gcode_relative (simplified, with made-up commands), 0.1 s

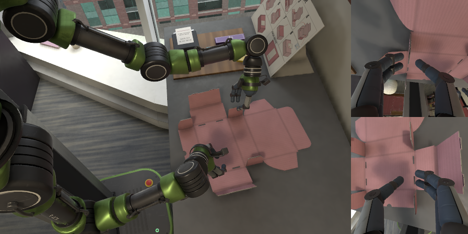R 484 -107 903, 48 14 -87, 2 -99 -15, 23, tips 0 -21 145, 12 20 147, -12 20 147. L 631 109 895, -30 -1 -95, -2 -100 2, 24, tips 0 21 145, 12 -20 147, -12 -21 147. Base. Camera 357 -465 1789, 2 55 -84, 97 -22 -11

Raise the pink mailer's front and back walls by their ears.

T1 G91 G1 X-15.0 Y-0.1 Z-2.2 A-1.5 B-3.2 C-1.1 S23.8
T2 G91 G1 X0.0 Y0.0 Z0.0 A0.0 B0.0 C0.0 S25.0
